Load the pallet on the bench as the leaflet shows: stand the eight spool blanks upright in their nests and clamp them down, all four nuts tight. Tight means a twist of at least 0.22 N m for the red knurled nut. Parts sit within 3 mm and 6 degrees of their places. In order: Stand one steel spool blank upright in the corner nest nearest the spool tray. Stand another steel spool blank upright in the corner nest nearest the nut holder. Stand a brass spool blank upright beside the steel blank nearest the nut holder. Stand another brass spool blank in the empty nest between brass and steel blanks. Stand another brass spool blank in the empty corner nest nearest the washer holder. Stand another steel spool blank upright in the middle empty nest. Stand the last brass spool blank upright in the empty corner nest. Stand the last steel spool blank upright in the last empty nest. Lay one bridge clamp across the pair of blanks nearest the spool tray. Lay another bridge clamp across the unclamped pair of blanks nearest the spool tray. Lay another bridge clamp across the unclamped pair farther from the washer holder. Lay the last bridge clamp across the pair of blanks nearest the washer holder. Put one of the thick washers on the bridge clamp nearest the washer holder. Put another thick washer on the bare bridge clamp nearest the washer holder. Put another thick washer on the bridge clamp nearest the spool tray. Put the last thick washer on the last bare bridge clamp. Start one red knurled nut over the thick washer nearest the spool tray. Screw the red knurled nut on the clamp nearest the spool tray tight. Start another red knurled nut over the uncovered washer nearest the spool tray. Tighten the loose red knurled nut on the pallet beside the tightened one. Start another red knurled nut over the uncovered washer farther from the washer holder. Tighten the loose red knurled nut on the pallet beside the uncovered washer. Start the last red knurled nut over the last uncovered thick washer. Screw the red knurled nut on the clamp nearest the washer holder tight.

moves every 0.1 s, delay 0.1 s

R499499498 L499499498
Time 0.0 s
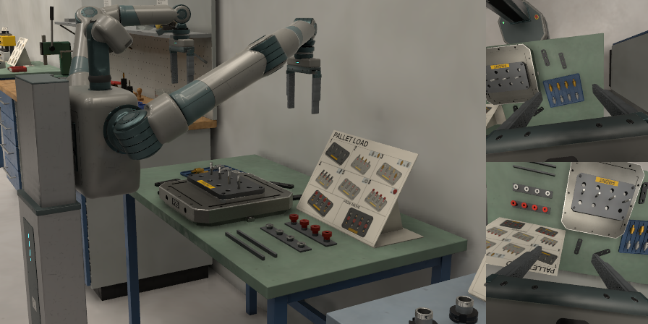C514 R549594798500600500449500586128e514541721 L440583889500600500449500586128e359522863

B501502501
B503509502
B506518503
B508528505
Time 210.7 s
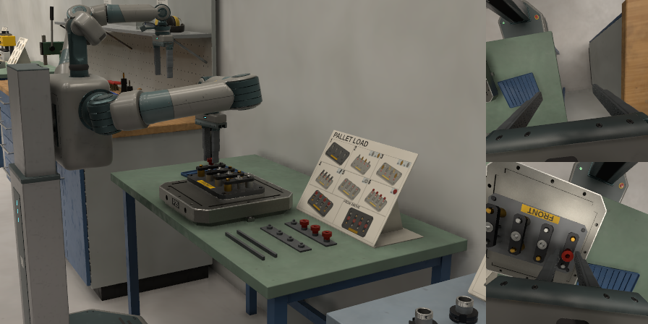C514 R470644824500600500430500571039e498570744 L413583965500600500453500588128e331522943

R500500499500426499500
R500499499500433499461
R499499499500470500500e500501502
R499499499500513500500
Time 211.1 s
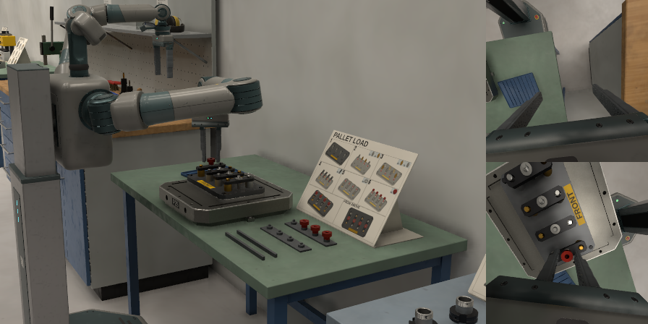C514 R470644824500600500400500501039e499573744 L413583965500600500453500588128e331522943

R500499499500547500500
R500499499500562500500
R500499499500568500500e499493500
R500499499500569500500
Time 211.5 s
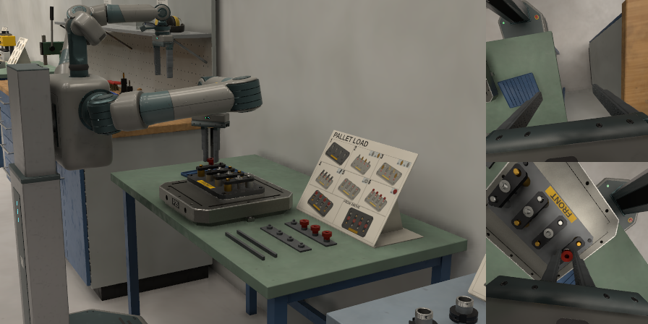C514 R470644824500600500411500545028e499572744 L413583965500600500453500588128e331522943

R500499499500570500500
R500499498500570500500e499493499
R501499498500571500500
R501499498500570500500e498491501
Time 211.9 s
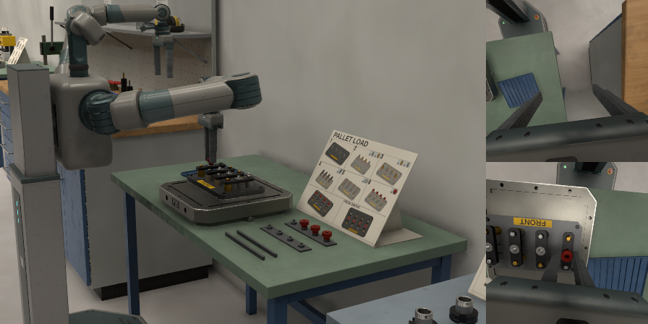C514 R470644824500600500468500595028e498569744 L413583965500600500453500588128e331522943

R501499498500570500500
R501499497500570500500
R501499497500571500500e498491500
R501499497500571500500
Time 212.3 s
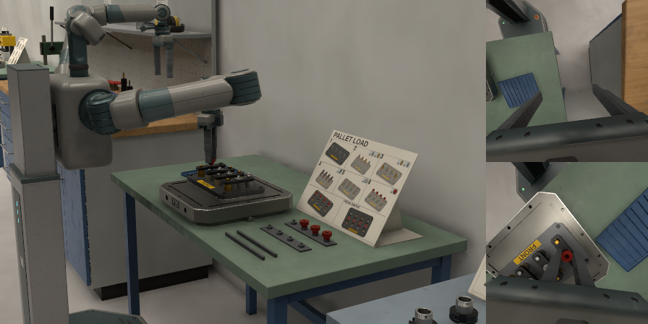C514 R470644824500600500543500590028e498567744 L413583965500600500453500588128e331522943

R501499497500571500500
R501499496500570500500e497490501
R500499496500570500500e497489501
R500499496499570500500e497488502
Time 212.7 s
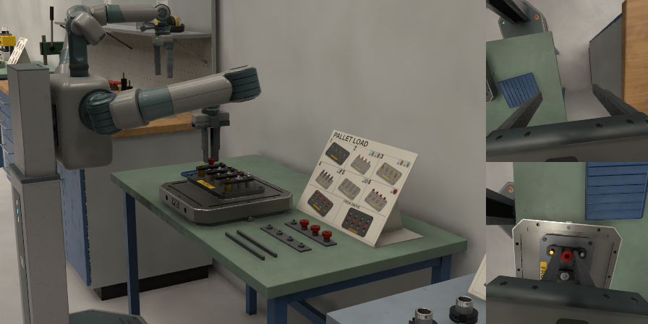C514 R470644824500600501594500533028e497564744 L413583965500600500453500588128e331522943

R500499496499570500500e497488503
R499499496499570500500
R499499496499570500500
R499499496499570501500
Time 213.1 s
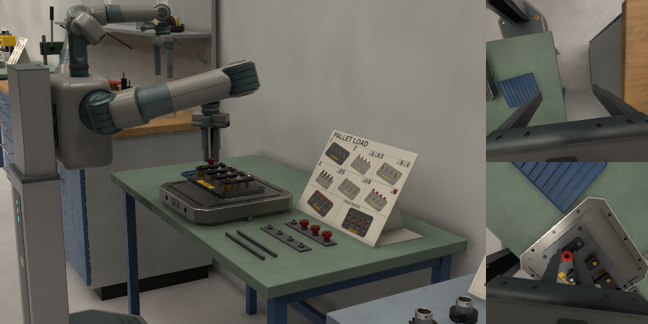C514 R470644824500600501590500457028e496560744 L413583965500600500453500588128e331522943

R499499496499571501500e497490502
R499499496499571501500e497488502
R499499496500571501500e496488502
R499499497500571500500e496488503
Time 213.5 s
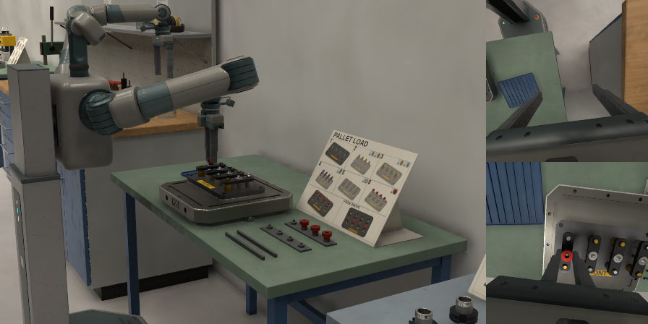C514 R470644824500600500535500406028e495557745 L413583965500600500453500588128e331522943

R499499497500572500500
R500499497499569500500
R500499497499550500500
R500499497499529500500
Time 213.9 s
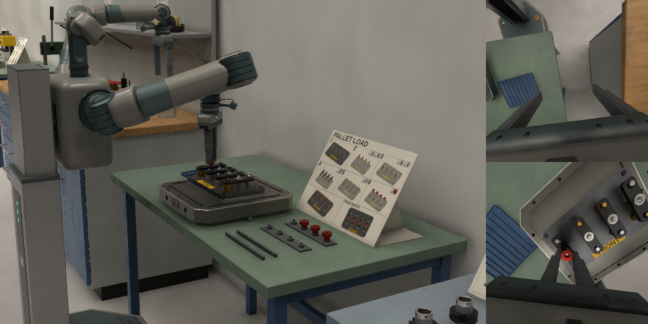C514 R470644824500600500461500408029e494554745 L413583965500600500453500588128e331522943

hold
hold
hold
hold
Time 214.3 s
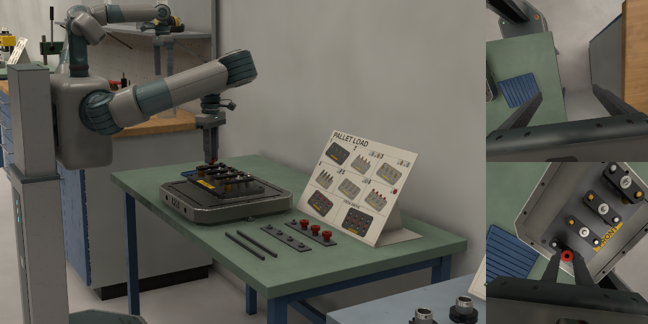C514 R470644824500600500447500416029e494553746 L413583965500600500453500588128e331522943

R499499498500515500500
R499499498500527500500e498493502
R499499498500526500500
R499499498500516501500
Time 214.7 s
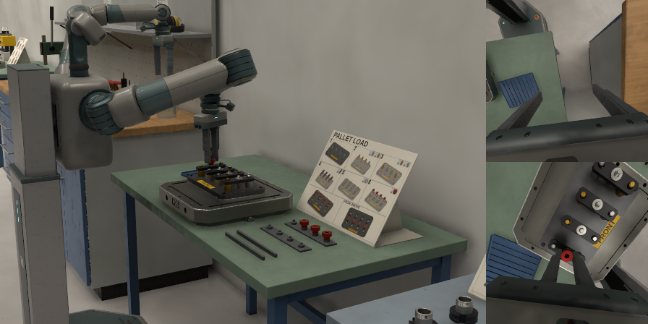C514 R470644824500600500433500426029e494552746 L413583965500600500453500588128e331522943

R499499498500508501500
hold
hold
R499499498500502500500
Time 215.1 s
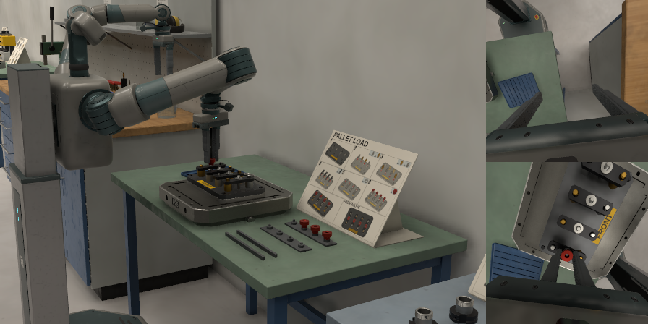C514 R470644824500600500427500432028e493551746 L413583965500600500453500588128e331522943

hold
hold
R499499498500501500510
hold
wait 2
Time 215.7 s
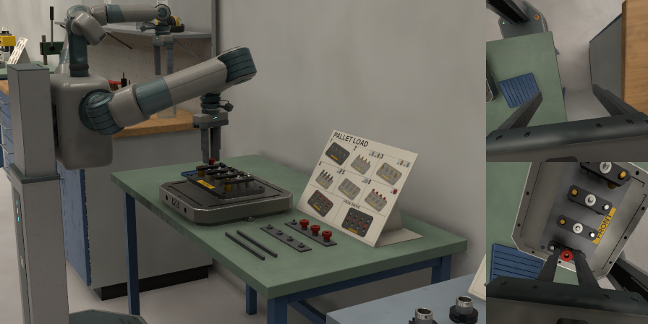C514 R470644824500600500427500432038e493551746 L413583965500600500453500588128e331522943

hold
hold
R501490498500498500500
R502482495500495500500
R507480490500489500500
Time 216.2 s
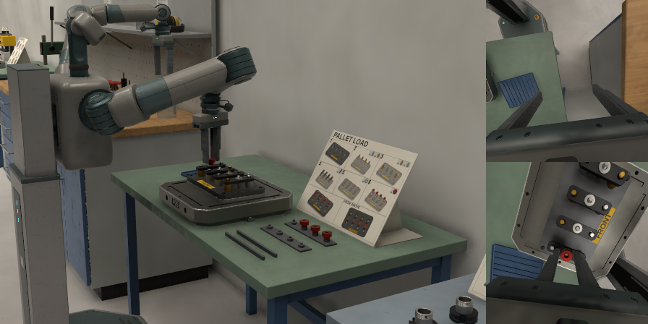C514 R470643824500600500427500432038e493550746 L413583965500600500453500588128e331522943

R512484484500483500500
R517489480500478500500
R520493477500476500500
R521496476500475500500
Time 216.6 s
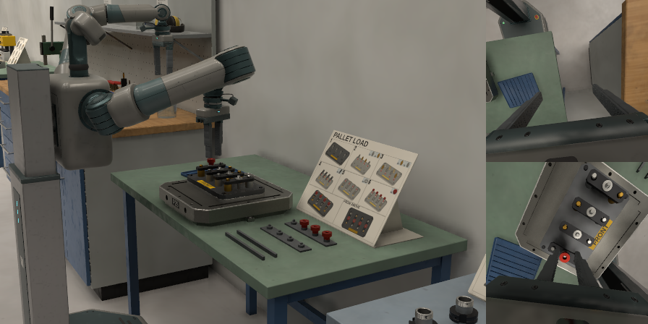C514 R473638820500600500438500421038e492550739 L413583965500600500453500588128e331522943

R521498475500475500500
R520499475500475500500e498510471
R520499475500475499500
R520500475500475499500
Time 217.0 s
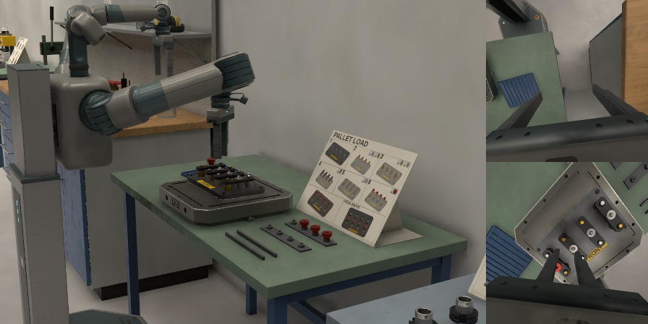C514 R480637812499600500462500407038e492554729 L413583965500600500453500588128e331522943

R521500475500475499500
R521501475500475500500
R521501476500475500500
R521501476500475500500
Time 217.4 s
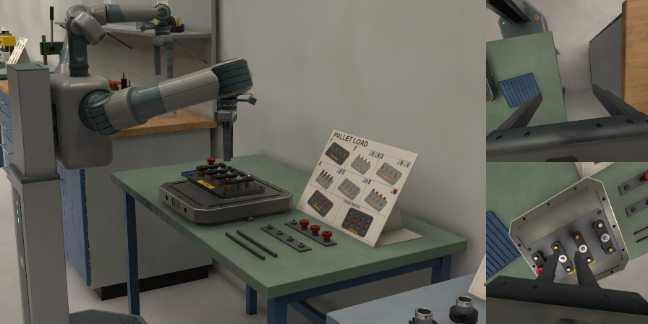C514 R487637804500600500490500401038e490557720 L413583965500600500453500588128e331522944

R520502475500475499500
R520502475500474499500
R520503476500474500503e494510480
R521503476500475500500e493507481
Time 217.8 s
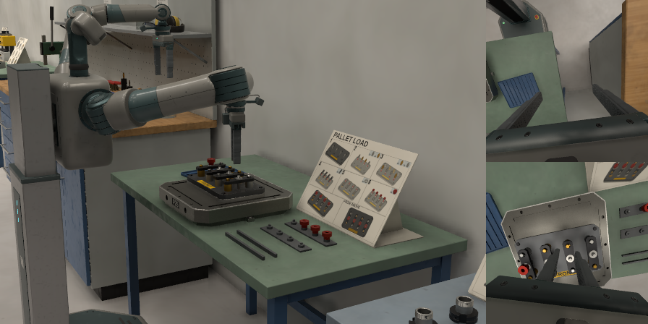C514 R493638797500600500518500402038e488561712 L413583965500600500453500588128e331522944

R521503476500475500500e493507481
R521502476500475499500e494510483
R520503476500475499500e494511483
R520503476500475499500
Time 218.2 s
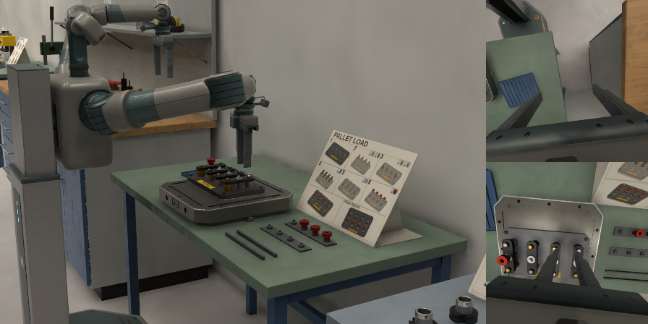C514 R500639789500600500545501411041e486564705 L413583965500600500453500588128e331522943

R520503475500475500500
R520503476500474500500
R520504476500474500500
R520504476500475499500
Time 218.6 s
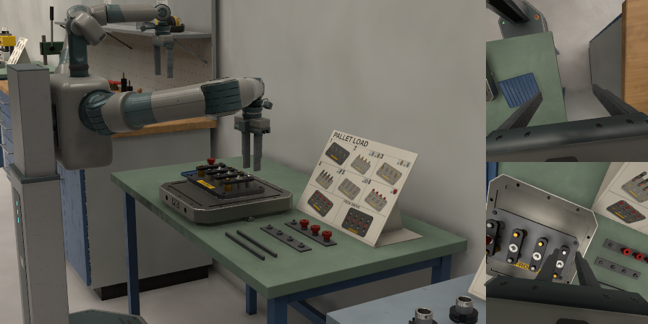C514 R507640781500600501568501427041e483568699 L413583965500600500453500588128e331522943

R521505476499475499500
R521505476499475499500
R520505476500475500503
R520505476500475500500e495505491
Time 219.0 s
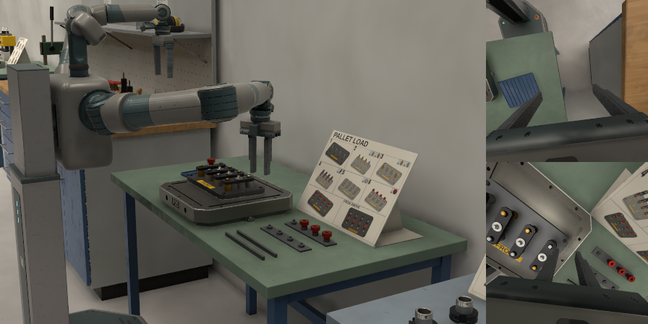C514 R513642774500600500586500449041e481571695 L413583965500600500453500588128e331522943

R520505476500475500500
R520505476500475499500
R520505477500474499500
R520506477500474499500
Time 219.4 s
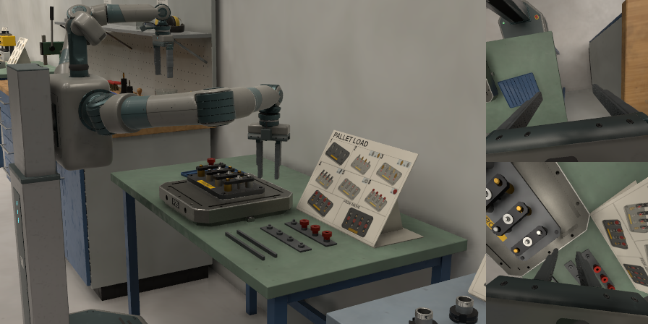C514 R520644766499600500597501475044e479573691 L414583965500600500453500588128e331522943

R520506476500475500500
R520507476500475500500
R520507477500475500500
R519508477500475499500
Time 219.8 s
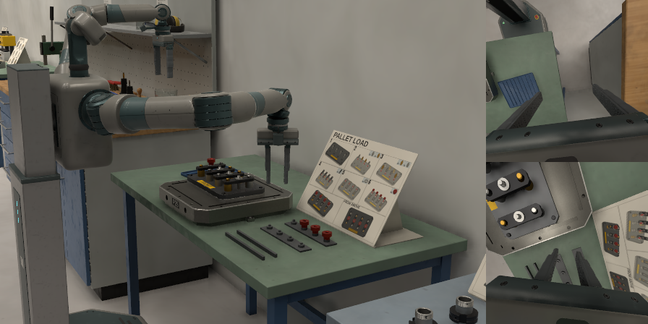C514 R526646758499600501600501503044e477575688 L414583965500600500453500588128e331522943

R519508477500475499500
R519508477500475499500e499503498
R520508477499474499500e500501500
R519509477499474499500
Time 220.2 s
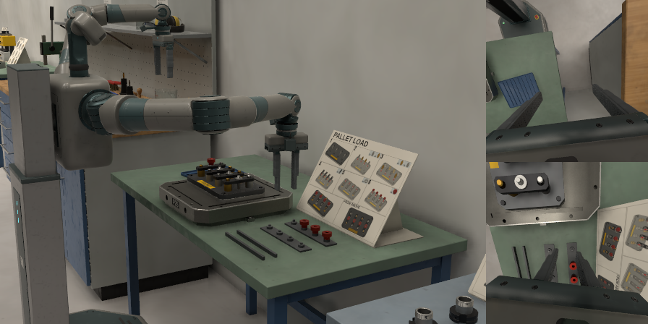C514 R533649751500600501595500531044e476578687 L414583965500600500453500588128e331522943

R519510478499475499500
R519511478500475500500
R518513478500475500500
R518514479500475500500
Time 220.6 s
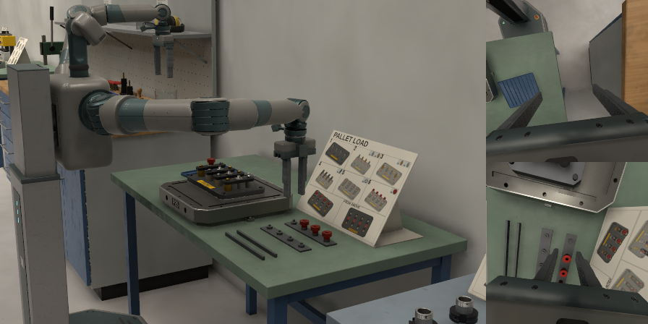C514 R539653744500600500583500556044e476578686 L414583965500600500453500588128e331522943

R516516481500475499500
R513522484500476499500
R510526488500478499500
R506522492500484499500
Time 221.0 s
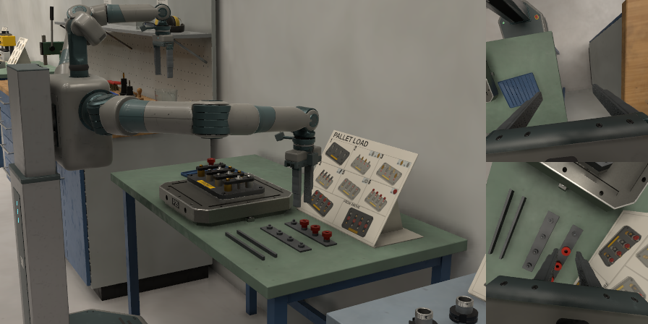C514 R545658737500600500564500577044e476581687 L414583965500600500453500588128e331522943

R503514496
hold
hold
hold
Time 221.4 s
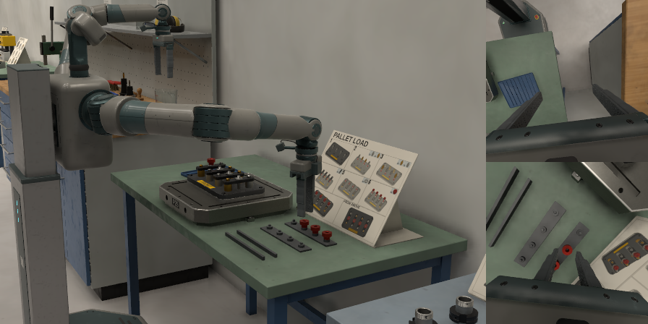C514 R546664735500600500552500585044e477583687 L414583965500600500453500588128e331522943

hold
hold
hold
R498498501
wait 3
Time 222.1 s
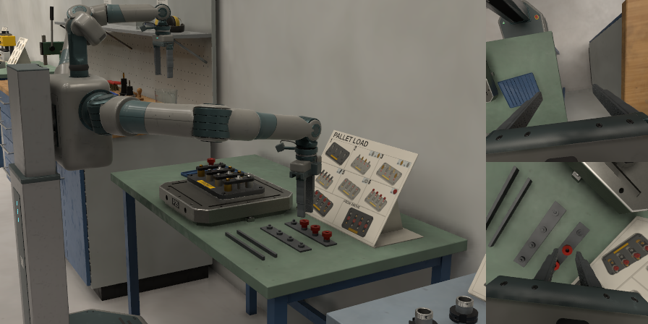C514 R546664735500600500552500585044e477583687 L414583965500600500453500588128e331522943

hold
R498506501
R498513502
R497517502
R498517501e505502506
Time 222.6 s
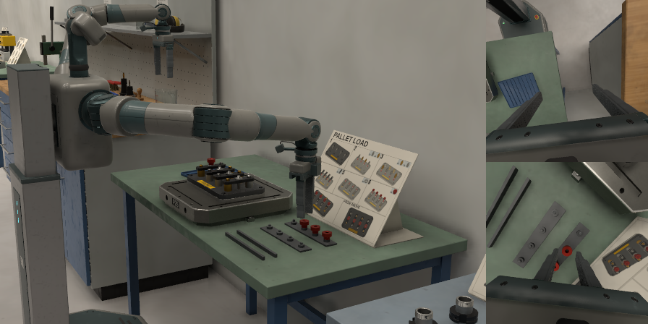C514 R546666736500600500552499585044e477583687 L414583965500600500453500588128e331522943

R498515501
R499513500500500500500
R499509500
R499505500
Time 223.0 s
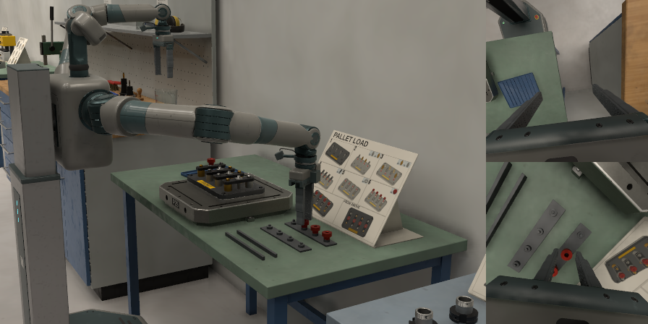C514 R546672736500600500552500585044e478584688 L414583965500600500453500588128e331522943

hold
hold
R498499500500500500460
R499499500500500500460
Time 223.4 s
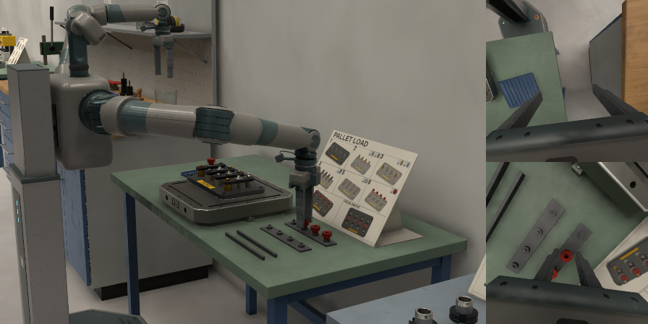C514 R546673736500600500552500585044e478585688 L414583965500600500453500588128e331522943

R499499500500500500461
hold
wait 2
R498487500500498500500
R497474502500495500500
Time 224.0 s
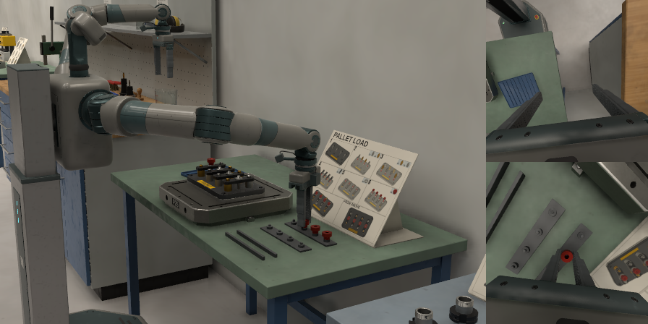C514 R546673736500600500552500585029e478585688 L414583965500600500453500588128e331522943

R492460507500489500500
R485453514500483500500
R477452522500478500500
R471455529500476500500
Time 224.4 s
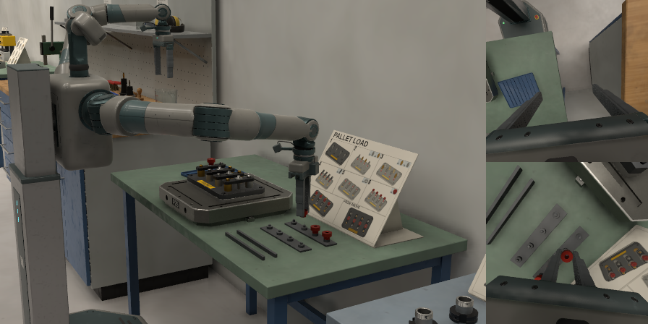C514 R544663738500600500544500590029e477582687 L414583965500600500453500588128e331522943

R466460534500475500500
R462465537500475500500e503486506
R460469539500475501500e503486506
R458473541500475501500e506487510
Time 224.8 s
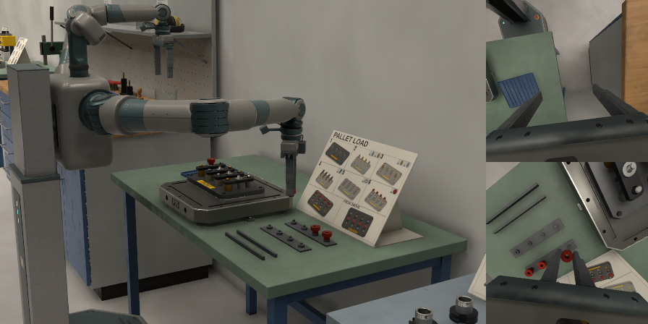C514 R534650748501600500518500598029e476578686 L414583965500600500453500588128e331522943

R457476542500475501500e508488513
R457478543500475501500e510486517
R457481543500475501500
R456482543500474501500
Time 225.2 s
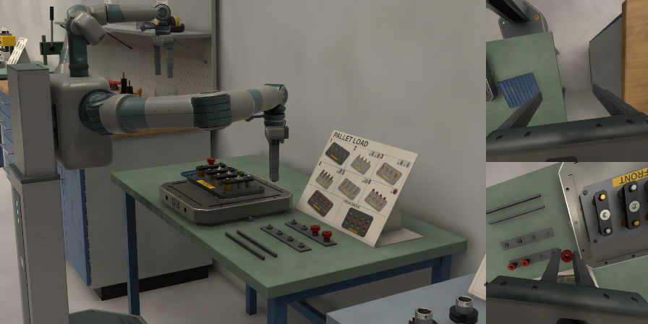C514 R522642762501600500490500599029e477574689 L414583965500600500453500588128e331522943

R455485543500474500500
R455486544500475500500
R455488544500475501500e515485529
R455489544500475501500
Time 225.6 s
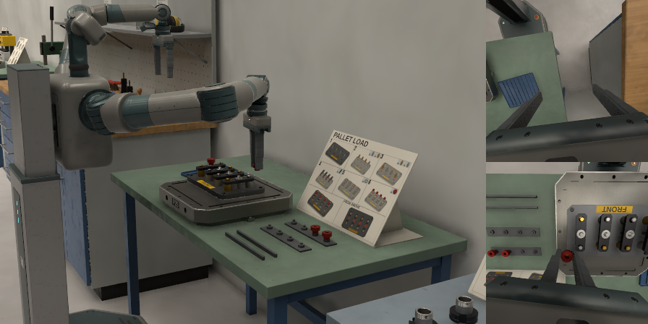C514 R508637777501600500462501593029e481570696 L414583965500600500453500588128e331522943

R455491544501475501500
R455493545501475500500
R455496545501475501500e516487544
R455500544500475501500
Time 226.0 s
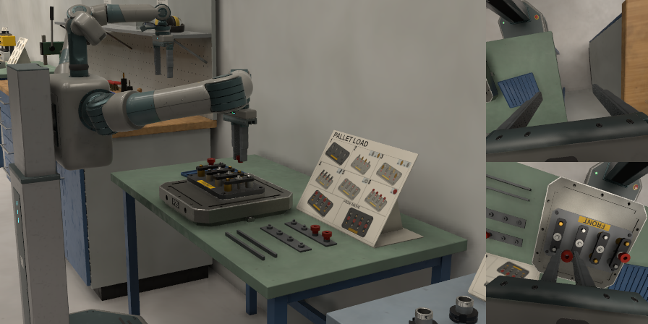C514 R494634791501600500438501578029e487565707 L413583965500600500453500588128e331522943

R458510540500476501500
R464519535501478500500
R475519523501484500500
R486513512
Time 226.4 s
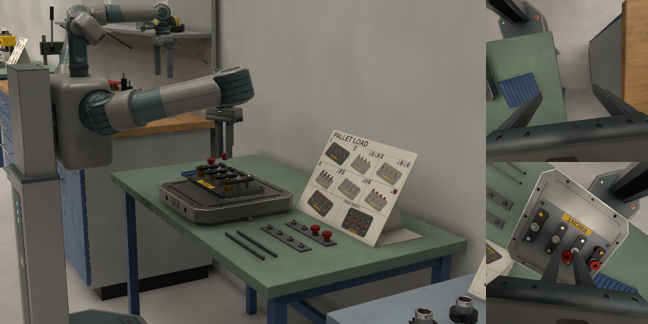C514 R481636805500600499419501559029e492563721 L413583965500600500453500588128e331522943

hold
R498502500
hold
hold
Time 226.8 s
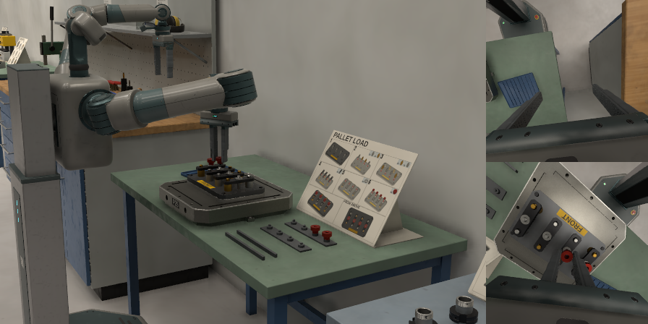C514 R478640808500600500415500553029e494565725 L413583965500600500453500588128e331522943

hold
hold
hold
R500499498
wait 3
R499502499
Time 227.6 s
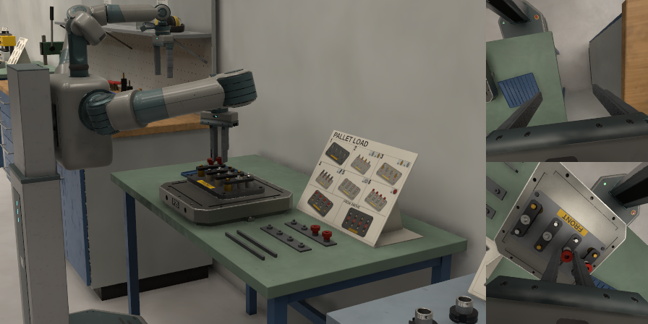C514 R478640808500600500415500553029e494565725 L413583965500600500453500588128e331522943

R499503498
R499505498
R499505498
R499506499
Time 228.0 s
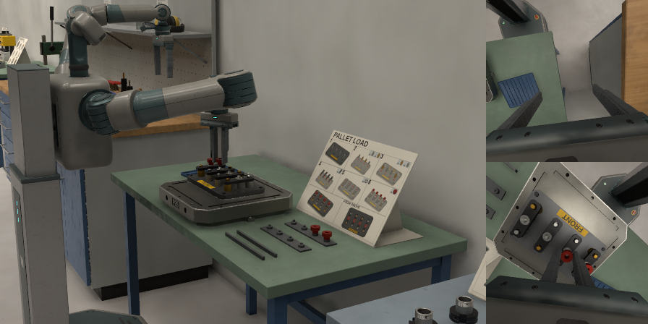C514 R478641808500600500415500553029e494565725 L413583965500600500453500588128e331522943

R499505499500504500500e501501501
R500504499500522500500e500497502
R500501499500544500500e499494502
R500500498500560500500
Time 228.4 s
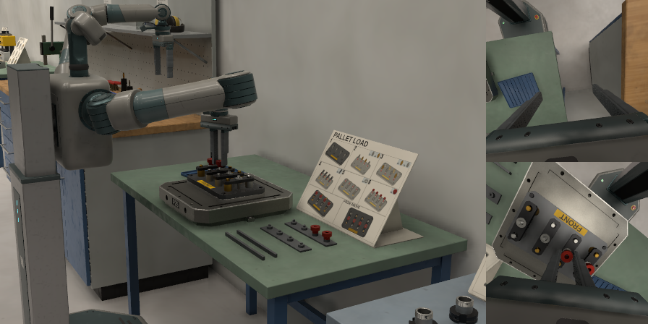C514 R478643808500600501422500563029e494566725 L413583965500600500453500588128e331522943

R500500499499568500500
R500500498500571500500e499493501
R500500498500572500500
R501499497500573500500e498491500
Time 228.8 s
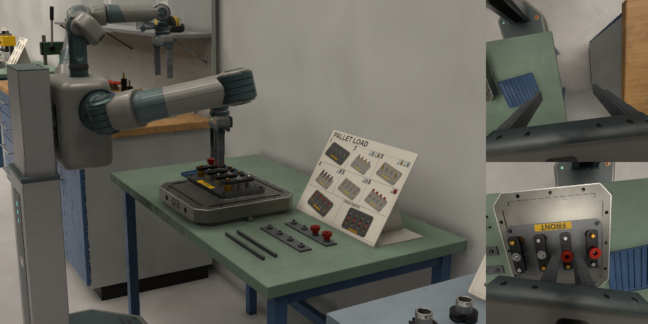C514 R478643809500600500484500599029e494564726 L413583965500600500453500588128e331522943

R501499497500573500500
R501499497500573500500e498492500
R501499497500573500500
R500499496500573500500e497490502
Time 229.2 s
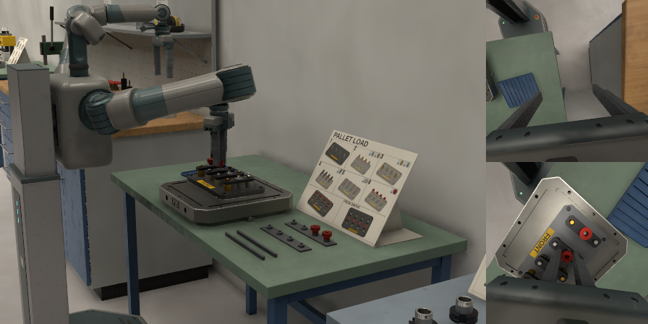C514 R478643809500600500560500580029e493561726 L413583965500600500453500588128e331522943

R500499496500573500500e497490502
R500499496499573500500e498490502
R500499495499573500500e498491501
R500499495499573500500e498491501
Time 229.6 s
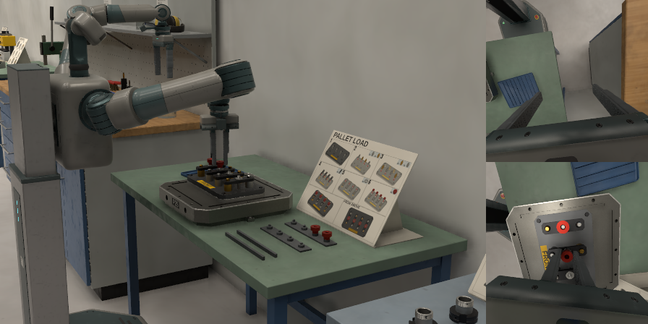C514 R478643809500600501599500512029e492558726 L413583965500600500453500588128e331522943

R499499495499573500500e498491503
R499499495499573501500e497490503
R499499495499573501500e497489503
R498499496500573501500e497489503
